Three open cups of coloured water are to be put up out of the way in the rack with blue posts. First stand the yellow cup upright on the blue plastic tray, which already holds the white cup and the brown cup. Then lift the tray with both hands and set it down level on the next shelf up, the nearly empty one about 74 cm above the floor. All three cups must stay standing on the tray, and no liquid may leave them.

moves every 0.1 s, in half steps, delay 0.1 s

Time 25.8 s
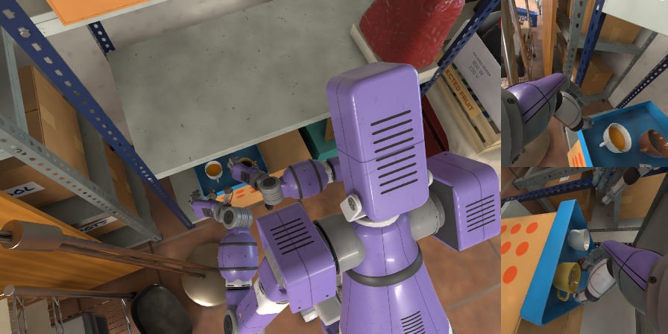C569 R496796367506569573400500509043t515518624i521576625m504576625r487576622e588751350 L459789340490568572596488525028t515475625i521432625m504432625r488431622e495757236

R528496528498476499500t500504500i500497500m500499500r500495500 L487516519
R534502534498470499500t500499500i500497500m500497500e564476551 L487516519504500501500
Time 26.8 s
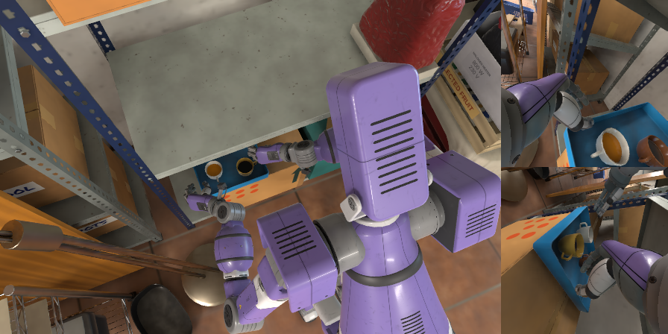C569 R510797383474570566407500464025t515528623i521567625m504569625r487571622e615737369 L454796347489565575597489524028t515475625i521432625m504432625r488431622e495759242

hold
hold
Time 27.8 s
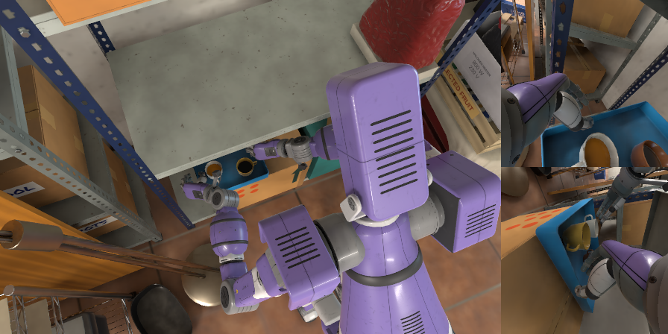C569 R507805390474570566407500464032t515523624i521570625m504570625r487571622e609739368 L448801361490567573596488524028t515475625i521432625m504432625r488431622e492762258

R490528515 L480528554487500495500e488500572
R493524512 L485530541491500497500e494500557
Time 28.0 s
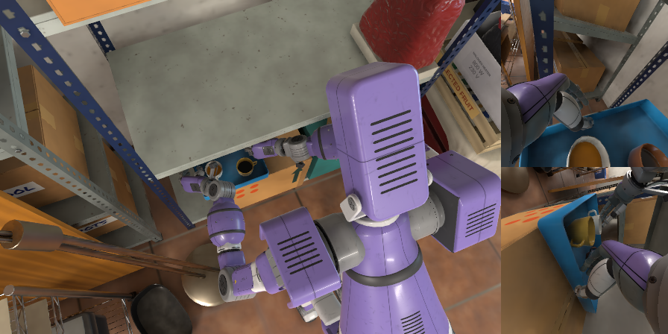C569 R506808391474570566407500464032t515523624i521570625m504570625r487571622e607740366 L445805367491571570596488524028t515475625i521432625m504432625r488431622e490763266

R495520509t500502500i500498500m500497500r500497500 L490528528494500498500t500496500i500503500m500503500r500503500
R495518507t500508500i500492500m500495500r500495500 L494526517496500499500t500494500i500505500m500505500r500505500
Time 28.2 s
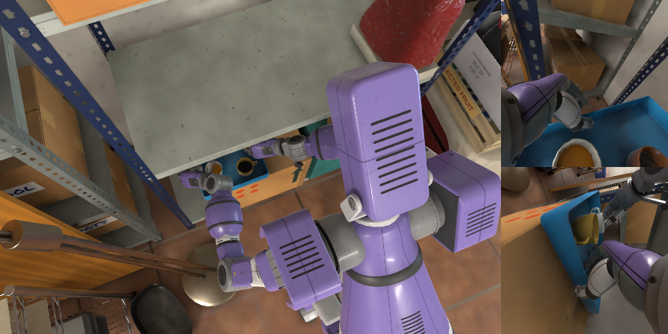C569 R505810393474570566407500464031t515523624i521570625m504569625r487571622e605741366 L444808370492572569596488525027t515474625i521432625m504432625r488432622e490763271

R496514505t500510500i500495500r500495500 L496520511i500505500m500505500r500505500
Rt500504500i500495500m500495500r500495500 L498512506498500499500t500495500i500505500m500505500r500505500
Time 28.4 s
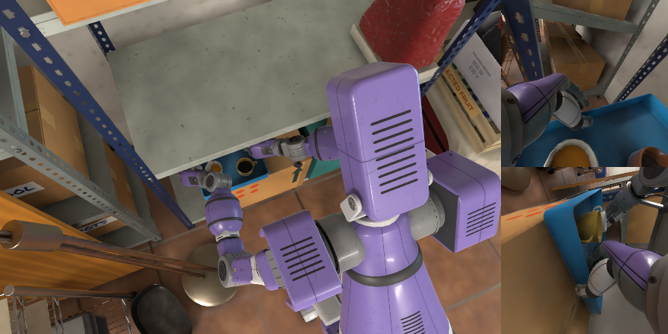C569 R504812393474570566407500464021t515529624i521565625m504566625r487567622e604741365 L444810372492573568596488525019t515470625i521436625m504436625r488436622e490763273

R500504500t500503500i500496500m500495500r500495500 Lt500496499i500503500m500501500
R500500500t500502499i500497499m500499499r500496500 Lt501486495i500508497m500504498
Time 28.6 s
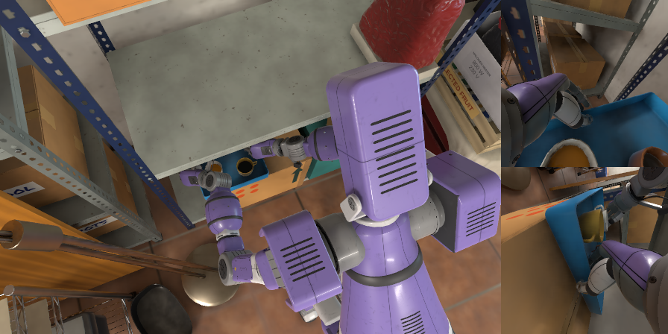C569 R504812393474570566407500464017t515531624i521563625m504563625r487564622e604742365 L444811372492573568596487525014t515467624i521438626m504438625r488438622e490763273

Rt501512497i500493498m501497499r500494500 Lt500497500i500504500m500504500r500504500
Rt500503500i500496500m500495500 Lt499504501i500503500r500505500
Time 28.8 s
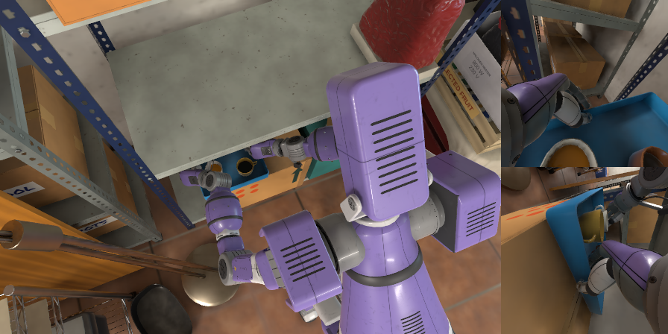C569 R504812393474570566407500464012t515534623i521560624m504562625r487561622e604742365 L444811372492573568596487525006t516463623i521443624m504440624r488439622e491763273

Ri500498501m500497501r500495500 Lm500503501r500505500
Rt499498502i500499501m500496501r500495500 Li500504500m500505500r500505500
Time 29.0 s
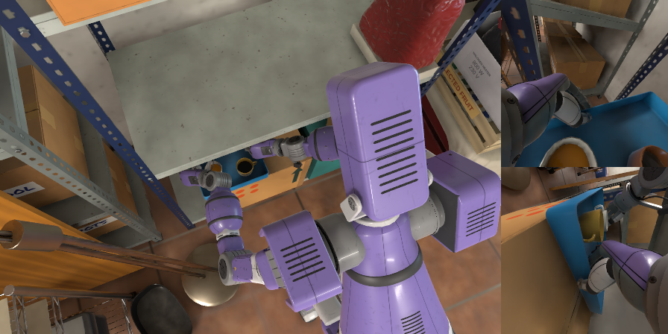C569 R504812393474570566407500464007t515536624i521558625m504559625r487558622e604742365 L444811372492573568596487525010t515467624i521443625m504442625r488443622e490763273

Rt500501501i500496500m500495500r500495500 Lm500505500r500505500
Rt500504500i500495500r500494500 Li500504500m500505500r500505500
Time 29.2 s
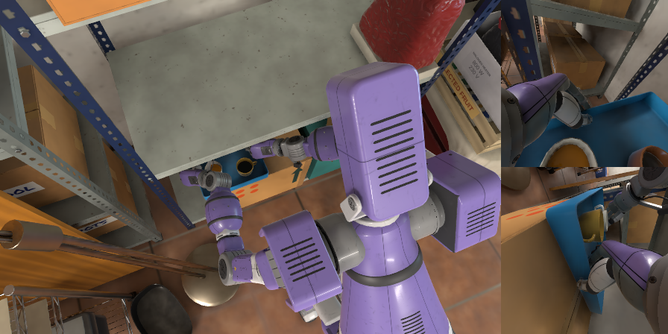C569 R504812393474570566407500464006t515536624i521557625m504557626r487555622e604742365 L444811372492573568596487525008t515468624i521445625m504445625r487446622e490763273

Rt500505500i500495500m500494500r500498500 Li500504500m500504500
Rt500505500i500495500m500499500r501500499 Lt501491498i500503499m500501499
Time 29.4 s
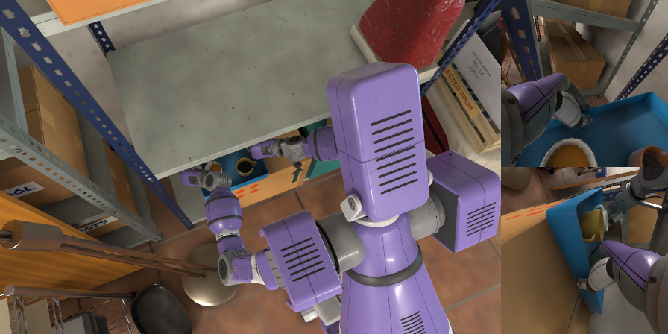C569 R504812393474570566407500463001t515538625i521554626m504554626r487553622e604742365 L444811372492573568596487525007t515469624i521447625m504448626r487448622e490763273

Rt500506498i500496499m500498499r501497499 Lt502480494i499508496m500504497r500503500
Rt502519492i499490495m501495496r501496498 Lt504471488i499514493m501507496
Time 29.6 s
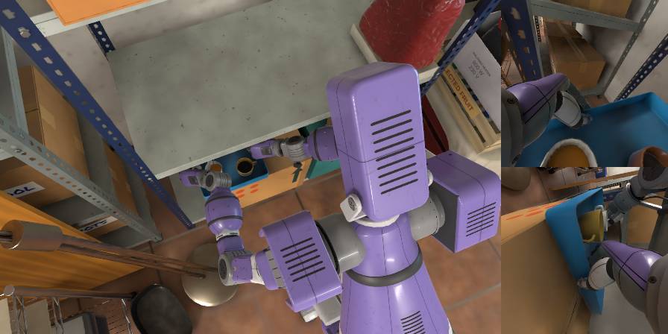C569 R504812393474570566407500463000t515539625i521553626m504554626r488554622e604742365 L444811372492573568596487525000t515463623i521449625m504448625r487449622e490763273

Rt504530484i499483491m501490494r501495498 Lt504469485i499517491m501509495r501506497
Rt504532482i499481490m501490494r501494497 Li498517492r501508496
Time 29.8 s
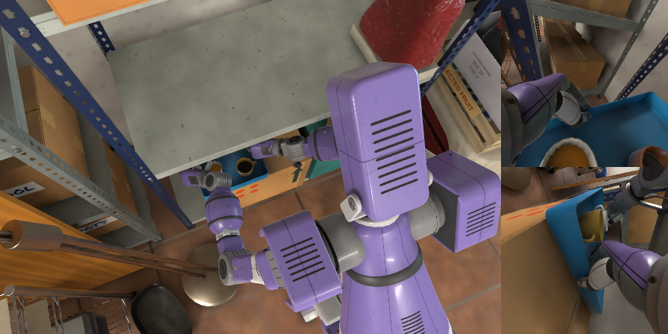C569 R504812393474570566407500464000t515541624i519553625m504553625r488553622e604742365 L444811372492573567596487525000t515462623i522449624m505449624r487449622e490763273

Rt504531483i500481491m500489495
Rr500495498 Lm500509496r501506497
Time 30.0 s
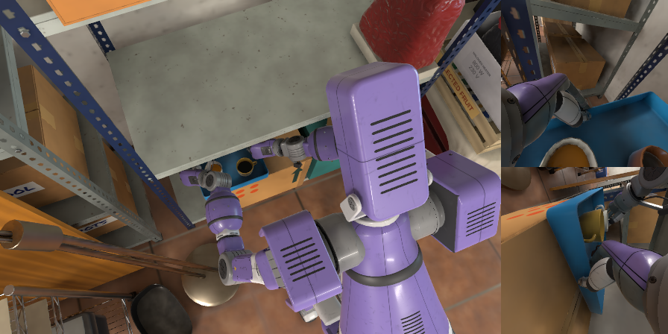C569 R504812393474570566407500463000t515541623i519553625m504553625r488553622e604742365 L444811372492573567596488525000t515462623i521450624m505449624r487450622e490763273

Lt504470485r502507497
Lm500508496
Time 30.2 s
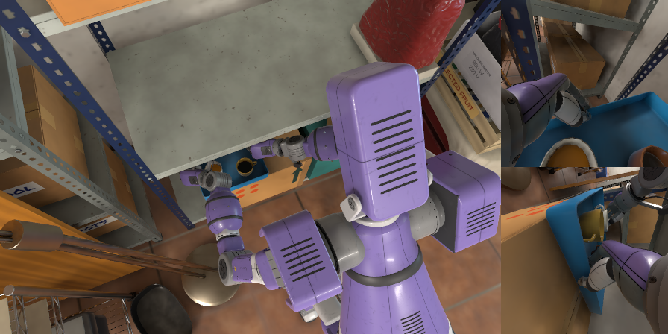C569 R504812393474570566407500463000t515541624i522552625m503553625r487553622e604742365 L444811372492573568596488525000t515462623i521450624m505449624r487450622e490763273

hold
R501498498 L500498500
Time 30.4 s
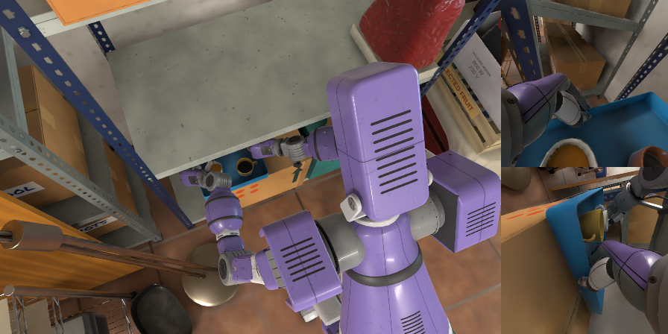C569 R504812393474570566407500463000t515541624i522552625m503553625r487553622e604742365 L444811372492573568596488525000t515462623i521450624m505450624r487450622e490763273

R501490496 L501490496
R505482491 L503480491
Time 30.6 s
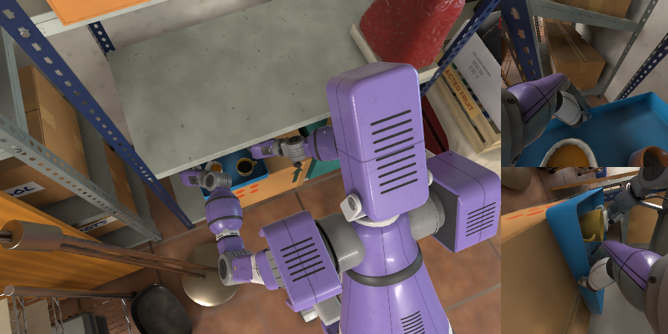C569 R505812393474570566407500463000t516540624i522552625m503553625r487553621e605741365 L444810372492573567596488525000t515462623i521450624m505449624r487450622e490763273

R510478480 L510478480
R519484466 L519484466
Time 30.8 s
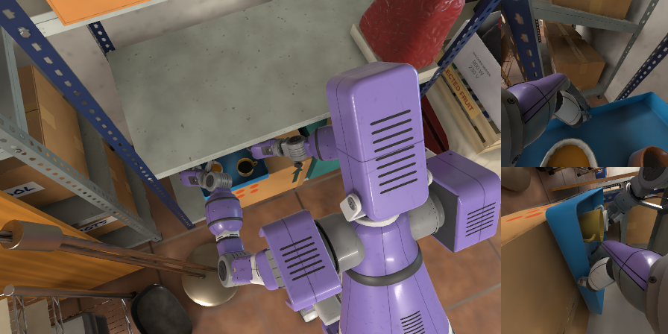C569 R505809391474570566407500463000t516540624i522552625m503553625r487553622e607741366 L445808370492573567596488525000t515462623i521450624m505450624r487450622e490763271

R529492451 L527490450e506500444
R537496435 L536494437e509500431
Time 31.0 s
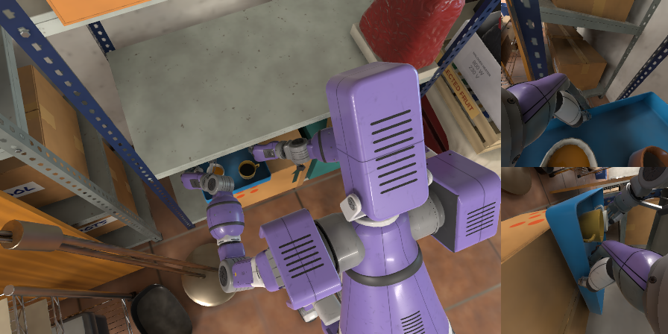C569 R508809386474570566407500463000t516540624i522552625m503553625r487553621e611742365 L448807365492573567596488525000t515462623i521450624m505450624r487450622e491763265

R544496422500500500500 L544496422e517496419
R548498416 L548496416e524492413
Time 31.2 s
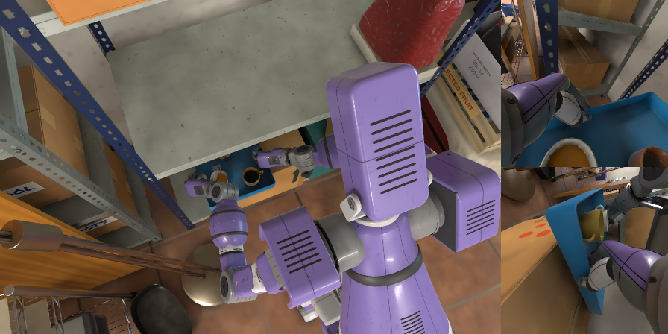C569 R513808378474570566407500463000t516540624i522552625m503553625r487553621e616745363 L452807357492573567596488525000t515462623i521450624m505450624r487450622e493763257

R551498414e551522472 L552498412e526486412
R552500411e550524469 L552500411i498515492r502508496e530482413
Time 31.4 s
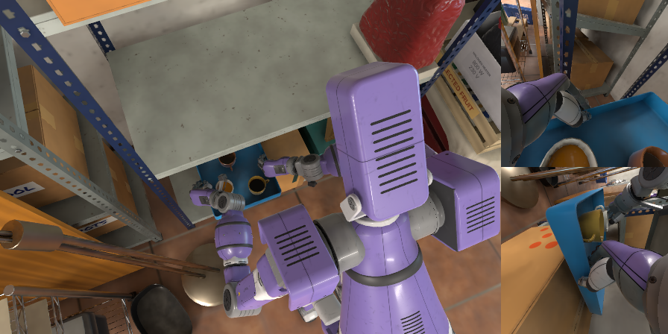C569 R518808369474571566407500463000t516540624i522552625m503552625r487553621e622747360 L458807347492573567596488525000t515462623i521450624m505450624r487450622e496761247

R551500414e547522466 L551498414e531478416
R551502414 L551500414e534472419
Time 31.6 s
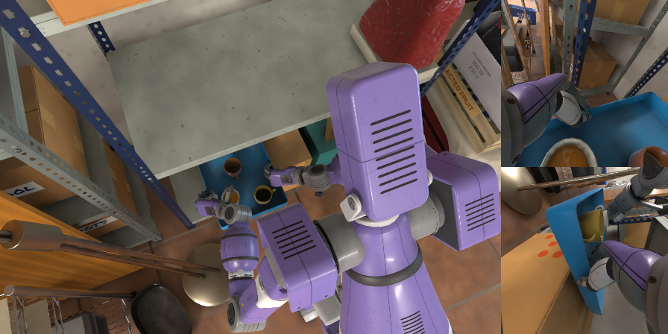C569 R524808360474571566407500463000t516540624i522552625m503552625r487553621e627750356 L463807338492573567596488525000t515462623i521450624m505450624r487450622e499759238

R543498424 L545500425e532472431
R537500435 L536500437501498498500e528472442
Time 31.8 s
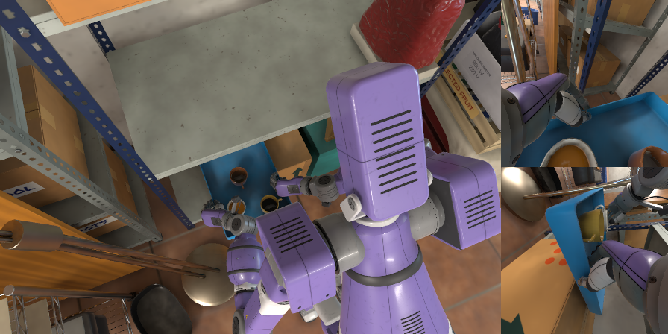C569 R529808352474570566407500463000t516540624i522552625m503552625r487553621e631751352 L468807330492573567596488525000t515462623i521450624m505450624r487450622e503756230

R526500452 L528500453e520478458
R517500470 L518498468
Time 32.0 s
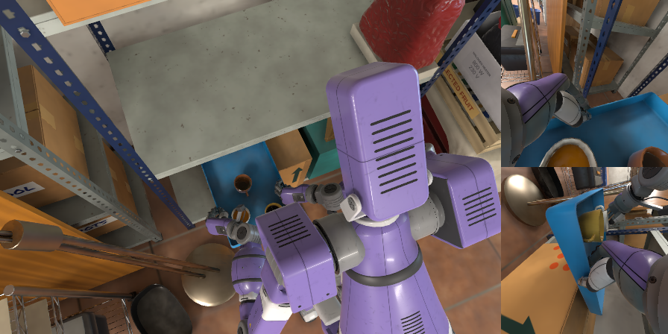C569 R532808346474570566407500463000t516540624i522552625m503552625r487553621e634753350 L471807325492573568596487525000t515462623i521450624m505450624r487450622e505753225

R511500483 L511500483
hold
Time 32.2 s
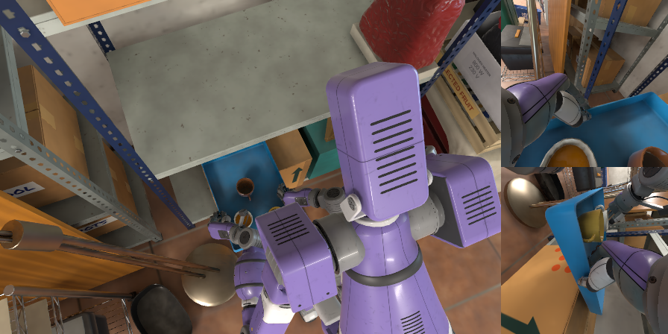C569 R533808344474570566407500463000t516540624i522552625m503552625r487553621e635753349 L472807323492573568596487525000t515463623i521450624m505450624r487450622e506752224

R500498500
hold
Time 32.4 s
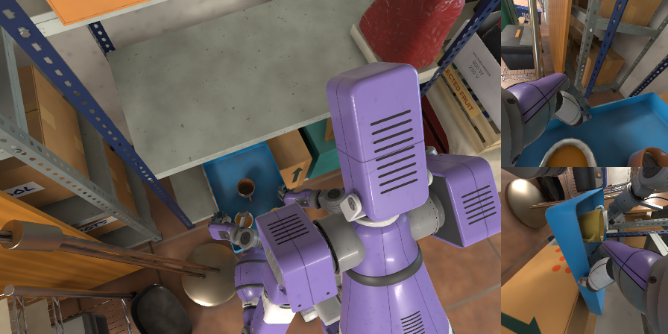C569 R533808344474570566407500463000t516540624i522552625m503552625r487553621e635753348 L472807323492573568596487525000t515462623i521450624m505450624r487450622e506752224

hold
hold
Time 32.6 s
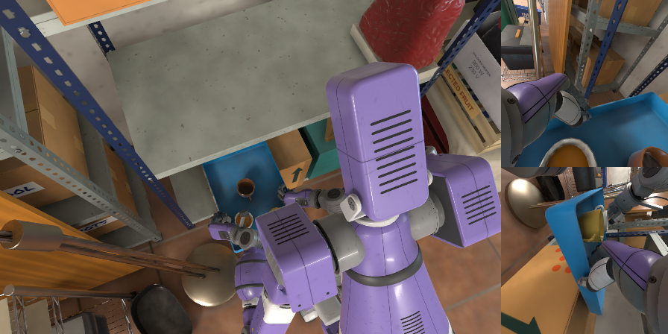C569 R533808344474570566407500463000t516540624i522552625m503552625r487553621e635753349 L472807323492573568596487525000t515462623i521450624m505450624r487450622e506752224

hold
hold
